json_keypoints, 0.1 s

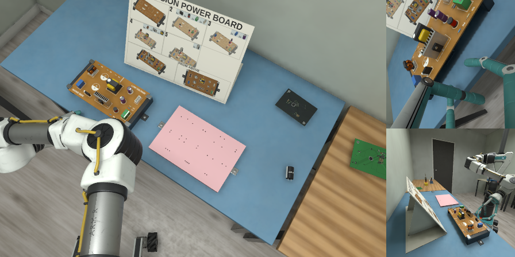R 642 -27 45, 67 -44 -60, -50 33 -80, 70, tips 0 54 154, 31 18 199, -31 18 199. Base. Camera 236 -357 983, 34 -4 -94, -3 -100 3
{"arm": {"points": [561.4, 25.8, 116.8, 664.3, -41.5, 80.5, 618.9, -11.8, 8.5], "thumb": [0.0, 53.6, 153.9], "index": [30.7, 17.5, 199.4], "middle": [-30.8, 17.5, 199.3]}, "base": [0.0, 0.0, 0.000]}

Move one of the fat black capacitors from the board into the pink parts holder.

{"arm": {"points": [560.5, 30.1, 106.7, 660.9, -42.0, 72.9, 618.2, -10.6, -0.2], "thumb": [0.0, 53.7, 153.8], "index": [30.2, 17.2, 199.4], "middle": [-31.6, 17.8, 199.3]}, "base": [0.1, 0.0, 0.000]}
